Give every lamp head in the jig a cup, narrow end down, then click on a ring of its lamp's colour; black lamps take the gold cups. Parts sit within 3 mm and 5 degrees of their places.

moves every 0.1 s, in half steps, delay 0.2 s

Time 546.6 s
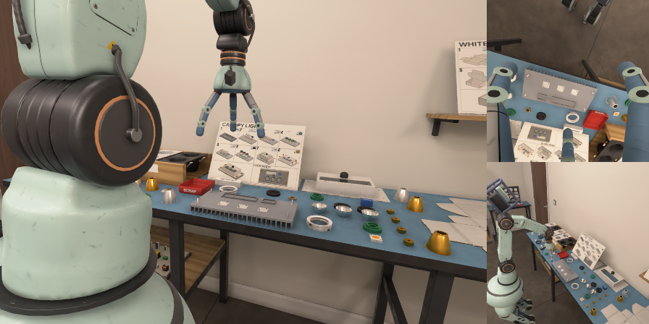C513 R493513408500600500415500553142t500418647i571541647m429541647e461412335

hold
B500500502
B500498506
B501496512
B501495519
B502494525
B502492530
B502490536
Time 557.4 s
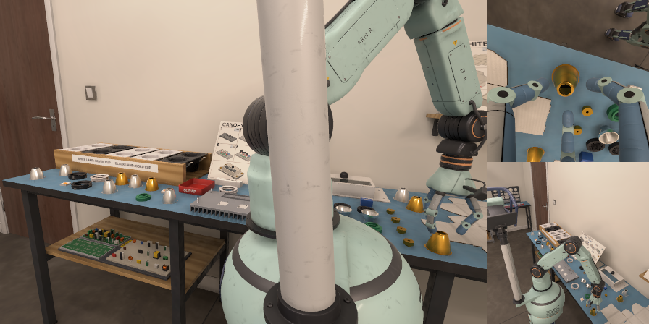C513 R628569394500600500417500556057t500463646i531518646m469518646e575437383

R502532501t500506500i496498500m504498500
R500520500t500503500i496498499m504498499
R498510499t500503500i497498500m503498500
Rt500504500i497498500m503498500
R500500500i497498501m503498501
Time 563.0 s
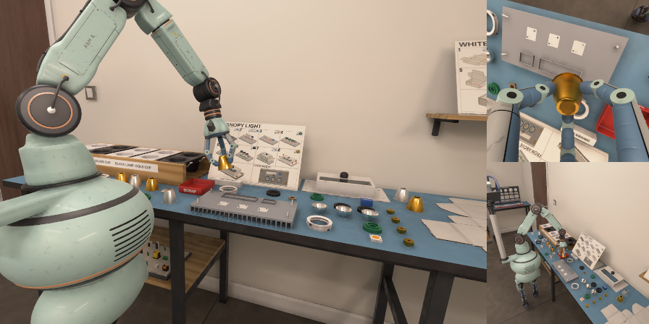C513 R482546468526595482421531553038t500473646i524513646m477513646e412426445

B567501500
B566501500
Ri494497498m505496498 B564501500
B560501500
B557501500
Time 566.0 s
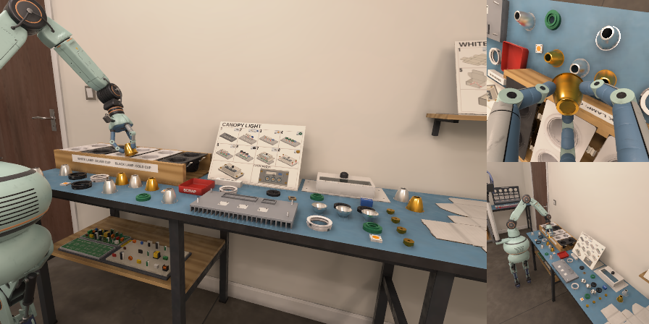C513 R382546519542586471429551548038t500473646i523513646m477513646e312431492

R455502604480500469500
R455504604480500469500
R454504605480500469500
R454504605478500470500
R457504600478500470500
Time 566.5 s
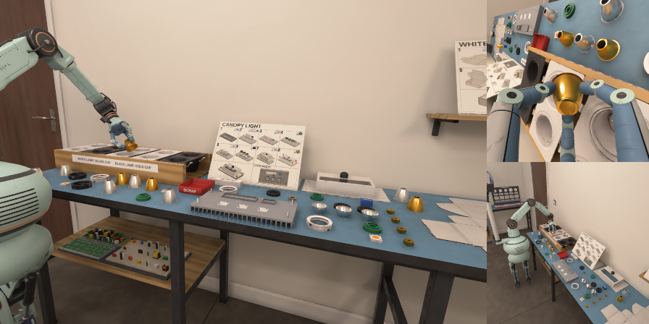C513 R370546547564562455449579535038t500473646i523513646m477513646e302450515

R461504593480500471500
R470504575484500476500
R480504551489498484500m504495498
R492502524494498491500
hold
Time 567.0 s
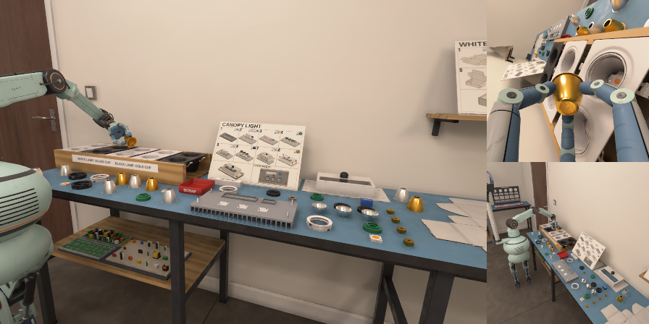C513 R358546573577534445473594520038t500473646i523513646m477513646e295484531

hold
Rt500506498i494497498m507498498
Rm507499499
Ri495497499m507499499
R502502501i495497499
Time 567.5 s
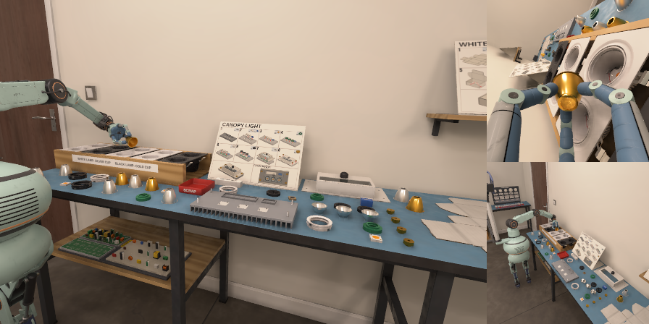C513 R357546576578529445476596517032t500477645i521511645m478510645e295490533

hold
Ri495498498
hold
Ri494499498
R504502498
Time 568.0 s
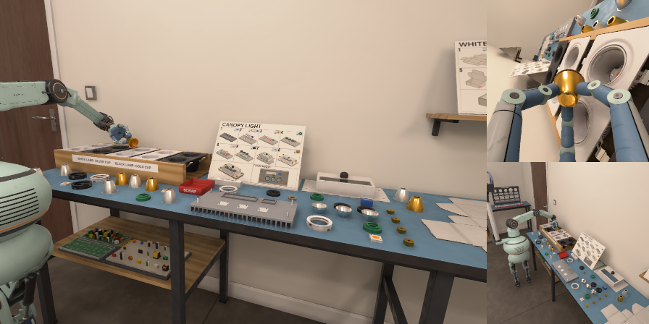C513 R358546576578529445476596517028t500478645i520511646m481510645e295491533

R509508494
R514514492i495498498
R517522492m505499498
R514524492
R507516497
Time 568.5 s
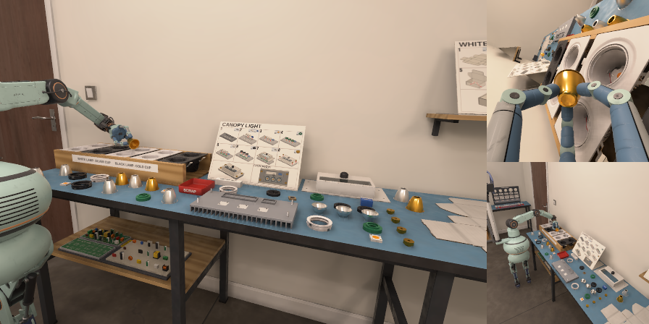C513 R360548575578529445476596517028t500478644i520511645m480510645e296491533

R501508498
R500504500
Rt500501500
hold
Ri494499498
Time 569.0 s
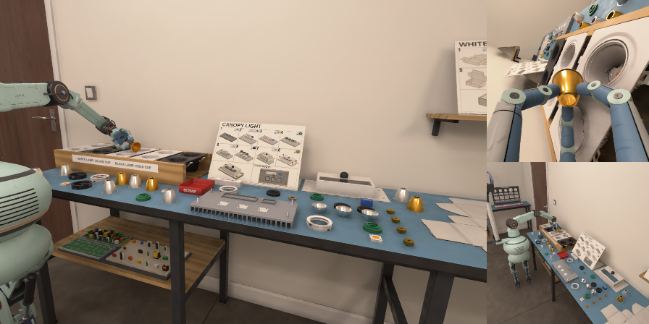C513 R361551574578529445476596517028t500478644i520511645m481510645e297492533

Ri497500499m502500499
Rt500501500i501500500m500500501
Rt500498500i502501500m498501500
Rt500496500i504502500m496502500
Rt500489500i508505500m491505500
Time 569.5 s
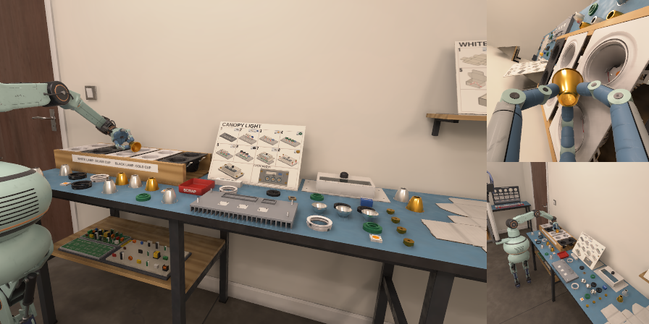C513 R361551574578529445476596517029t500478645i521511645m480511646e297492533

Rt500490501i508505501m491506501
Rt500493501i506504501
Rt500497501i503503501m496503501
R496496502t500490501i509506500m491506500
R492492505502502501500t500490501
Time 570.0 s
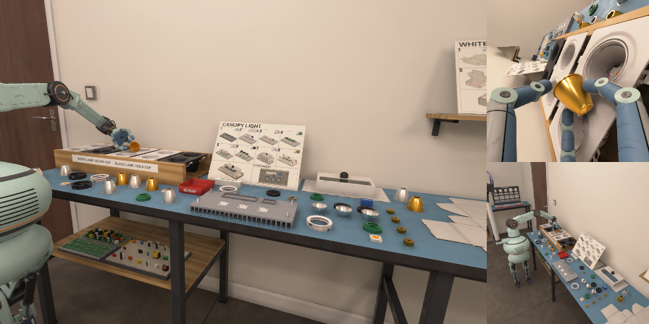C513 R361551574578529445476596517051t500466646i529516646m471517646e297492533

R490486508504504505500i507504500
R490484508510506511500t500497500
R494484506517508515500
R503490499522510521500m499500500
R508496495525514525500
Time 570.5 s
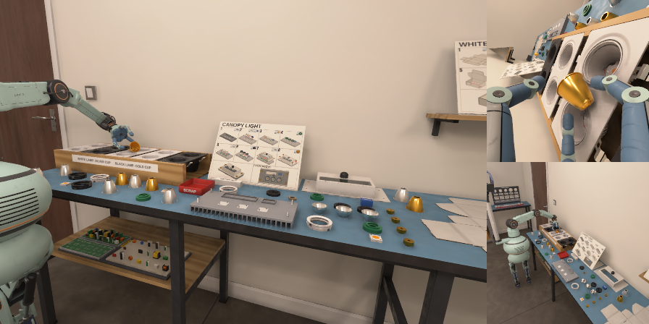C513 R359549576575536444472593523071t500456647i538522646m463522646e297491533

R509496494526514526500
R509496494526514526500
R509496494526514526500
R510496495526514526500
R510496495526514526500
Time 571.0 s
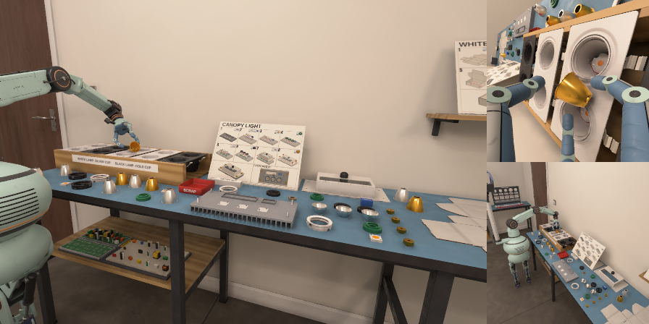C513 R361548575556564448457577548072t500456647i538522646m462522646e302478529

R509498494526514526500
R509498494526514526500
R510496492527514524500
R511496493527514524500
R510498492526514526500
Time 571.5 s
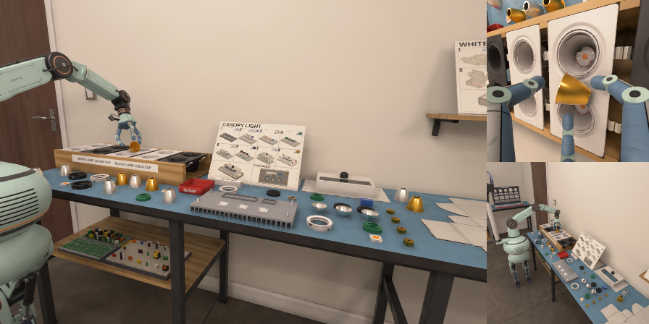C513 R362548573532586461450551570072t500456647i538522646m462522646e310466523

R510500492526514526500
R510498492526514526500
R510498492528514527500
R509500494526514526500
R510498495524514526500
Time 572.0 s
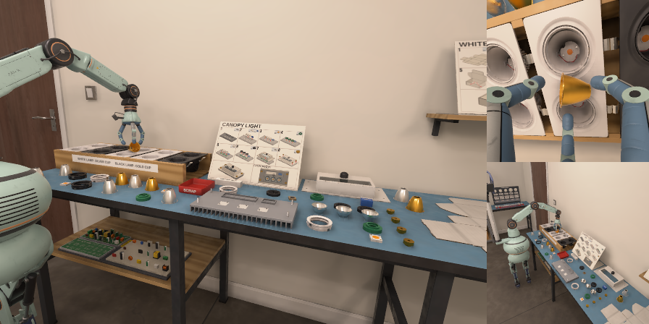C513 R364548572506598482452519586072t500456647i538522646m462522646e317455514

R511500493520514529500
R511500493518516532500
R511500493515516533500
R511500493514514534500
R511500493512514533500
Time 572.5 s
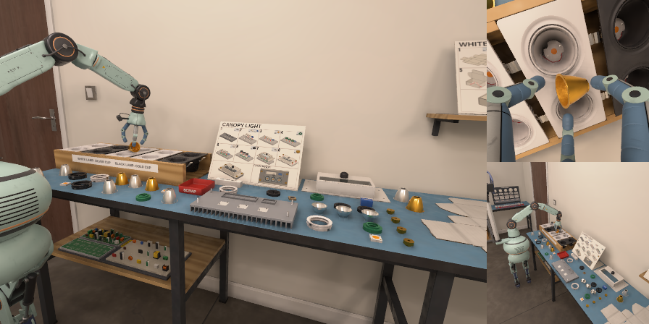C513 R366548571479598503464489593072t500456647i538522646m462522646e327452507

R511502493512516533500
R511502493514516534500
R510502492515514533500
R510502492513514532500
R511502493512516533500
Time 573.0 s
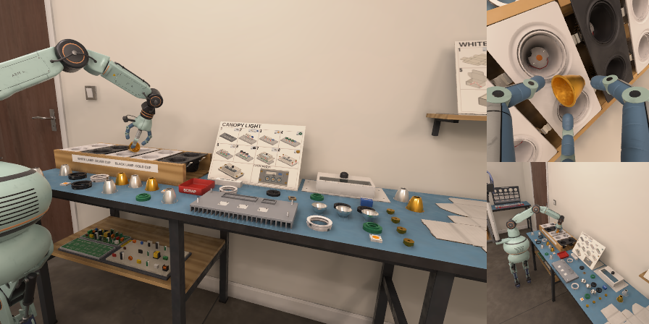C513 R369548569451585520484469594072t500456647i538522646m462522646e339458503

R511502493514516534500
R511502493514516534500
R509502494514514534500
R509502494512514533500
R510504492513516532500
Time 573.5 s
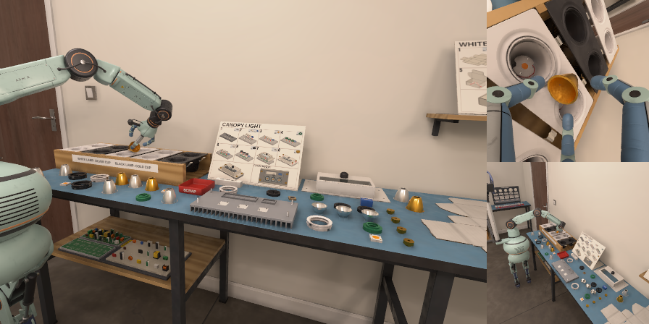C513 R371547568432563538510457590072t500456647i538522646m462522646e350467499

R510504492513516532500
R507502493511512528500
R505502496507508519500
R503502499505504510500
hold
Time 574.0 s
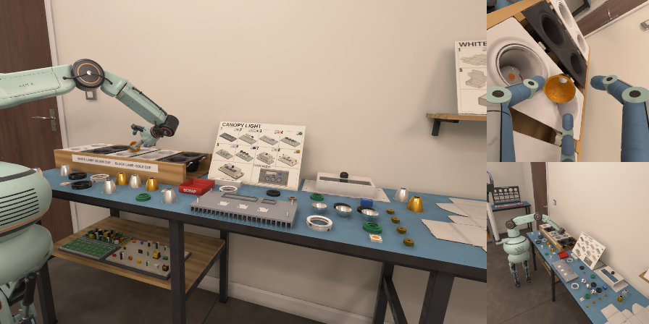C513 R373547566424537553533453582072t500456647i538522646m462522646e357476495

hold
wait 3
R497500501
hold
hold
hold
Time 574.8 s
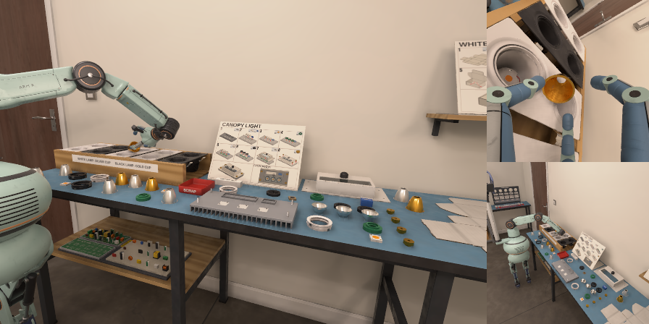C513 R373548566423534554536453581072t500456647i538522646m462522646e358477495

R496506500499502502500
R492512502
R486518508500502500500
R479524511500504500500
R479522511
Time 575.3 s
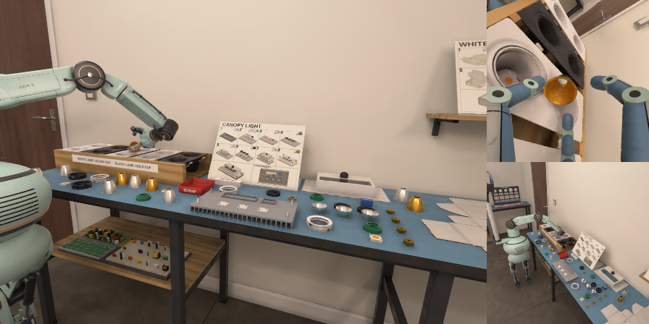C513 R371549567423534555537453580072t500456647i538522646m462522646e358477495

R482516510t500506500i495497500m505497500
R488512509t500512500i490494500m510494500
R494506506t500512500i490494500m510494500
Rt500512500i490494500m510494500
Rt500501500i499499500m501499500
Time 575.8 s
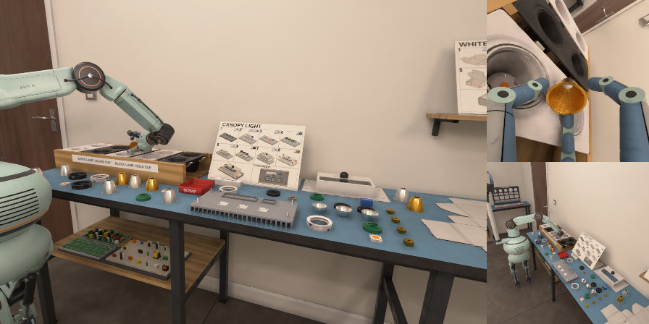C513 R367554569424534556538453580057t500464647i532518647m469519646e356478498

R500500500t500503498i497498498m504497498
Rt500505497i494497497m507494497
hold
Rt500507499i493497499m508494498
Rt500507499i494497499
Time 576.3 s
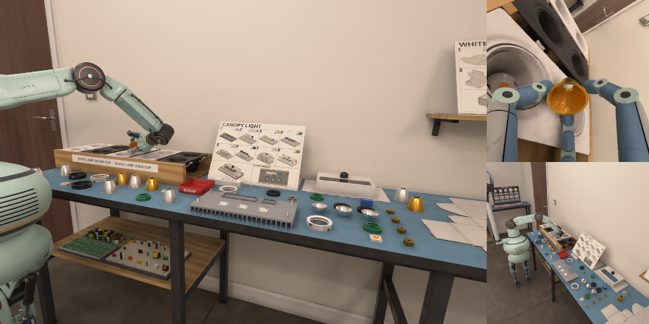C513 R367554569424534556538453580048t500468646i527515645m472517646e356478498

R499494502498500496500
R497488501493500489500
R496480500487500483500
R494474501481500477500
R492476505478500470500
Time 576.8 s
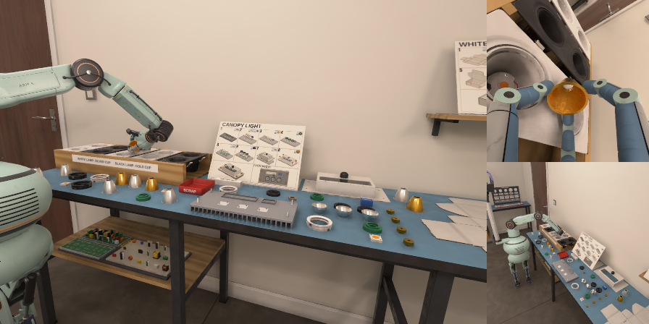C513 R366553569426540555536454581047t500469647i526515646m472517646e355475498

R490480505477500469500
R491484504477500469500
R492486505477500469500
R491486506477500469500
R489488507477500469500
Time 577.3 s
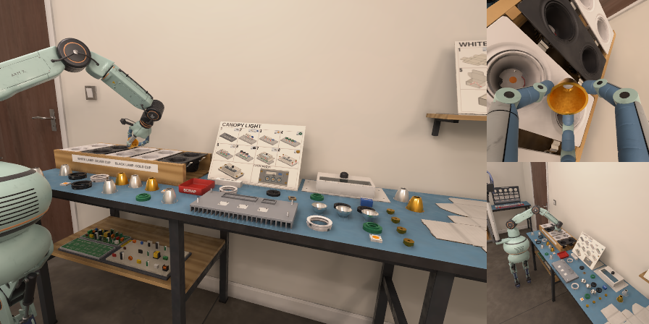C513 R365548570441568544525463590046t500469647i526515646m473516646e344459498

R487492506477500469500
R487496506477500469500
R488498509475500468500
R488500509477500469500
R488500509477498469500
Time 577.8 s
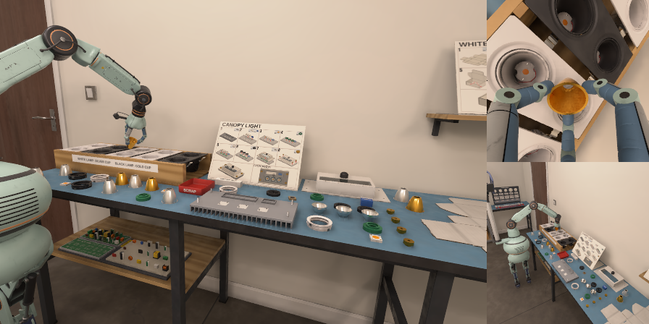C513 R363546572464590527516478596046t500469647i526515646m473516646e331448501

R486502508477500469500
R486502508478500470500
R489502507479500473500
R492502505484500481500
R495502504491500488500
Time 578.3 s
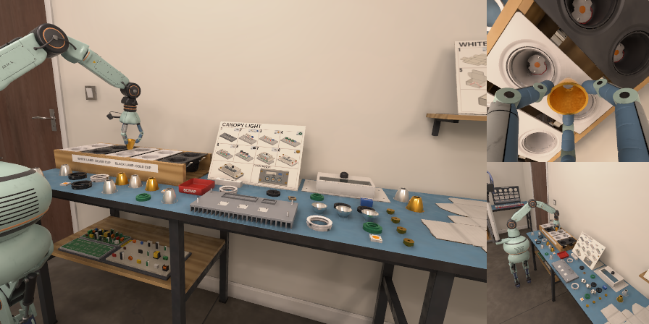C513 R360546573492599506512495599046t500469647i526515646m473516646e320446505

hold
hold
R500500500498500499500
hold
R500500500500500500500
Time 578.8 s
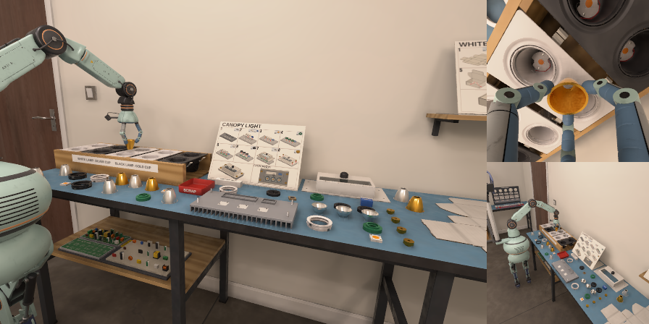C513 R359547574500600500512500599046t500469647i526515646m473516646e316446508

hold
R498504499
R498508499
R500512500
R500512500t500504499i496497499m506496498
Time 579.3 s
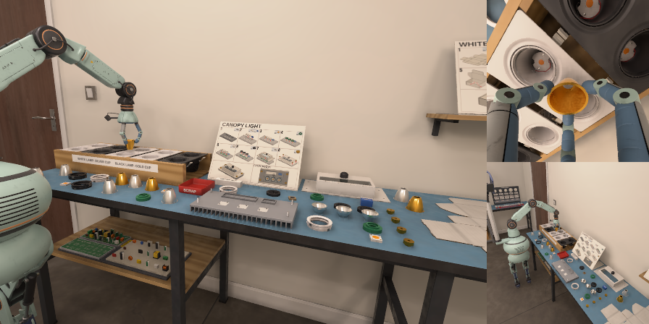C513 R359547574500600500512500599046t500469647i526515646m473516646e316446508

R500508500t500501500i499499500m502499500
Rt500499500i501501500m499501500
Rt500497500i502502500m497502500
Rt500495500i504503500m496502500
Rt500493500i505503500m495502500
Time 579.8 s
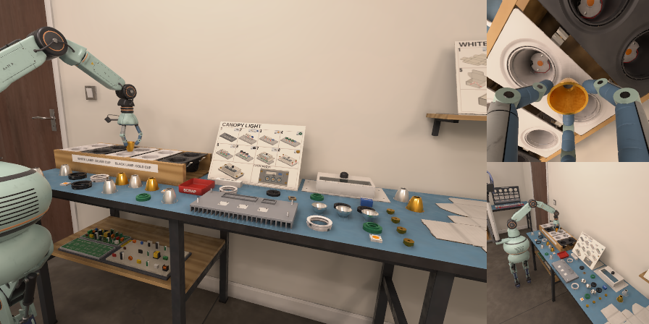C513 R359549574500600500512500599049t500468647i528516646m472518647e316447508

Rt500496500m497501500
hold
hold
R500494500
R502488501
R502486501
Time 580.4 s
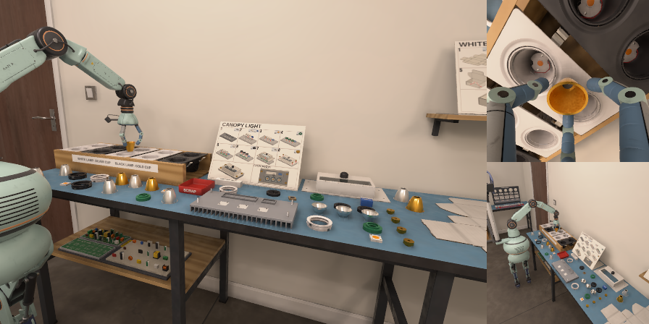C513 R359549574500600500512500599060t500462647i533519646m467519647e316447508

R502488501
hold
R500498500
Rt500507500i495497500m505497500
Rt500513500i490494500m510494500
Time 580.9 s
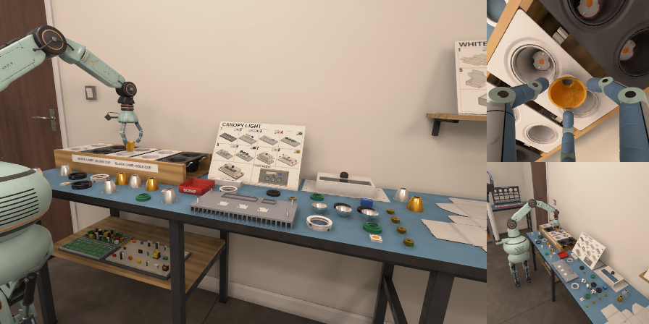C513 R359546574500600500512500599060t500462647i533519646m467519647e316446508

Rt500512500i490494500m510494500
Rt500501499i499499499m501499499
Rt500507497i492495497m509494497
Rt500508497i491495497m510494497
hold
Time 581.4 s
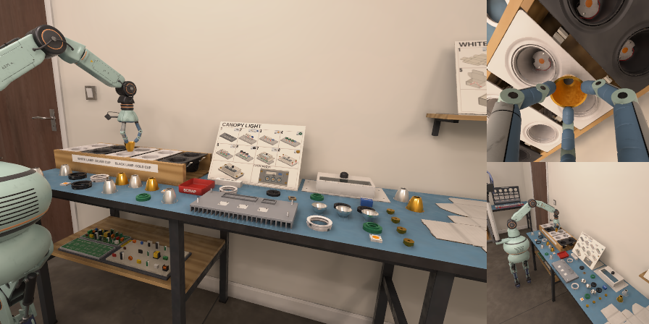C513 R359546574500600500512500599041t500473647i525515646m475515647e316446508

hold
Ri491495497
hold
hold
R494498499499498502500
R480494497499494502500
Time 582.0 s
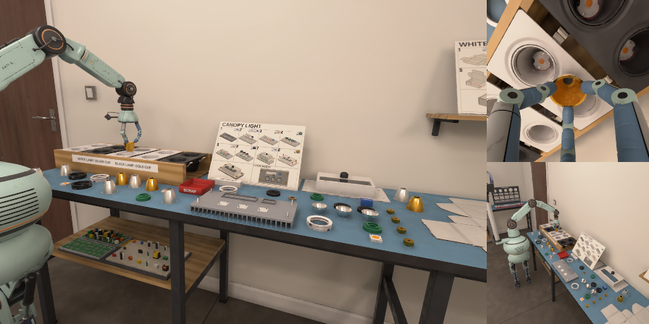C513 R359546574500600500512500599040t500474646i525515646m476515647e316446508

R457488494500484500500
R431486490500474500500
R411490487500468500500
R403494485500466500500
R408498485500466500500
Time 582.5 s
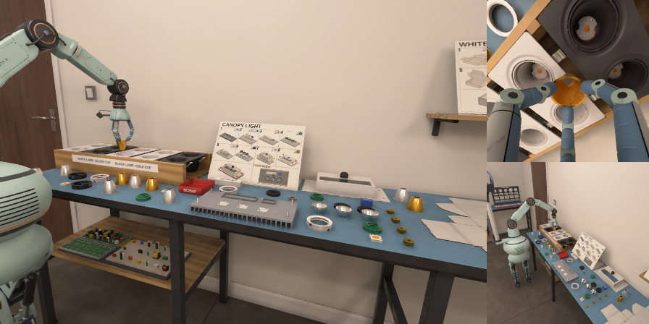C513 R348544572500600500497500600039t500474646i525514646m476514647e310442506

R414506487499468502500
R440524491499476502500
R465536495500486500500
R485536498
R496526500
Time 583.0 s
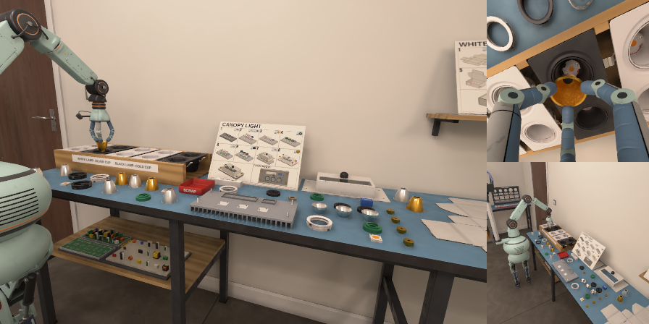C513 R326547569500600500470500595039t500474646i525514646m476514647e297435502

R500514500
R500504500
hold
hold
R499508502
R498516503
